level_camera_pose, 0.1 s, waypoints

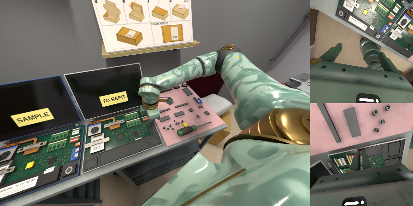R -19 444 304, 0 100 1, 34 1 -94, 8. L -415 205 9, 0 100 0, 81 0 59, 110. Base. Head -36 46. Camera 476, 0 72 69, 100 0 0
R495611326500600501534501406008 L396551252500600500581500559110 B500500500 E500500

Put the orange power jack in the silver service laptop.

R504604331500600500514500401037 E501500
